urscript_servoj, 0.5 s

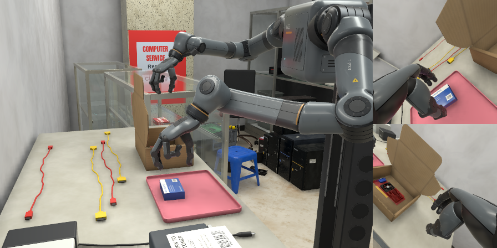R joints 25 69 -28 120 59 -61 24, 570 -238 213, 0 1 -100, 91 42 0, 36, tips 17 21 124, 26 73 125, 6 72 125, -13 40 67. L joints 5 47 -29 118 14 -72 55, 529 263 88, -1 0 -100, -98 -19 1, 66, tips 17 -5 124, 27 -88 125, 6 -88 125, -13 -41 67. Torso joints 760. Base. Camera 528 1137 419, -3 -97 -25, -100 4 0
servoj([0.4330, 1.1990, -0.4928, 2.0972, 1.0248, -1.0729, 0.4183]) # right
rq_move(161) # right
set_thumb([0.017, 0.021, 0.124]) # right
set_index([0.026, 0.073, 0.125]) # right
set_middle([0.006, 0.072, 0.125]) # right
set_ring([-0.013, 0.040, 0.067]) # right
servoj([0.0910, 0.8255, -0.4987, 2.0597, 0.2479, -1.2625, 0.9631]) # left
rq_move(80) # left
set_thumb([0.017, -0.005, 0.124]) # left
set_index([0.027, -0.088, 0.125]) # left
set_middle([0.006, -0.088, 0.125]) # left
set_ring([-0.013, -0.041, 0.067]) # left
set_torso([0.760])
set_base([0.000, 0.000, 0.0000])

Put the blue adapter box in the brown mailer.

servoj([0.4347, 1.1981, -0.4942, 2.0970, 1.0233, -1.0744, 0.4191]) # right
rq_move(162) # right
set_index([0.026, 0.072, 0.125]) # right
set_middle([0.006, 0.073, 0.125]) # right
servoj([0.0661, 0.8522, -0.4673, 2.0168, 0.2811, -1.1861, 0.9213]) # left
set_thumb([0.017, -0.006, 0.124]) # left
set_index([0.028, -0.088, 0.125]) # left
set_ring([-0.013, -0.041, 0.066]) # left
set_base([0.000, 0.000, -0.0003])
